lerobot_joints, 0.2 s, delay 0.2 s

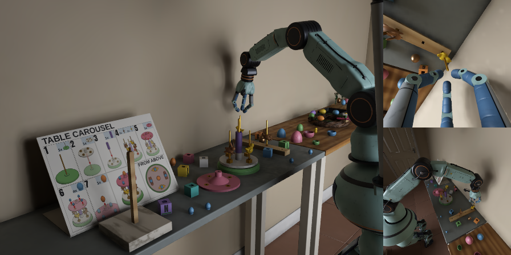R joints 32 41 67 7 53 -20, 567 -345 980, 20 -10 -98, 95 -24 22, 19, tips 0 -17 146, 15 9 146, -15 9 147. Torso joints 265. Base. Camera -99 1247 1354, 50 -83 -26, -86 -51 -2
{"j1.pos": 31.5, "j2.pos": 40.6, "j3.pos": 66.7, "j4.pos": 6.8, "j5.pos": 53.0, "j6.pos": -20.0, "grip.pos": 13, "thumb_x.pos": 0.0, "thumb_y.pos": -17.1, "thumb_z.pos": 146.4, "index_x.pos": 15.4, "index_y.pos": 8.9, "index_z.pos": 146.5, "middle_x.pos": -15.3, "middle_y.pos": 8.6, "middle_z.pos": 146.9, "t1.pos": 265.4, "forward.pos": 0.0, "left.pos": 0.0, "turn_left.pos": 0.0}

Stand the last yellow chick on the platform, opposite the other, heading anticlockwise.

{"j1.pos": 31.7, "j2.pos": 48.7, "j3.pos": 56.0, "j4.pos": 7.5, "j5.pos": 61.3, "j6.pos": -20.3, "grip.pos": 13, "thumb_x.pos": 0.0, "thumb_y.pos": -17.1, "thumb_z.pos": 146.4, "index_x.pos": 15.5, "index_y.pos": 9.1, "index_z.pos": 146.4, "middle_x.pos": -15.4, "middle_y.pos": 8.5, "middle_z.pos": 146.8, "t1.pos": 265.4, "forward.pos": 0.0, "left.pos": 0.0, "turn_left.pos": 0.0}
